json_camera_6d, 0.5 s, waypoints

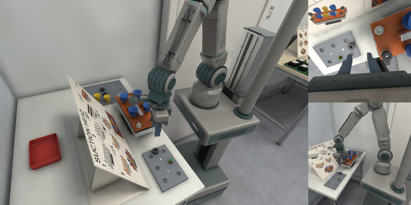R 7 103 676, -7 77 63, -21 -63 75, 38. Base. Camera 621, 7 -77 -63
{"arm": {"position": [0.007, 0.103, 0.676], "rotation": [-0.975, 0.079, -0.206, -0.209, -0.629, 0.749], "gripper": 0.038}, "base": [0.000, 0.000, 0.000]}

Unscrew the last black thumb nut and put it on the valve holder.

{"arm": {"position": [0.000, 0.040, 0.713], "rotation": [-0.639, -0.520, 0.567, 0.766, -0.362, 0.531], "gripper": 0.038}, "base": [0.000, 0.000, 0.000]}
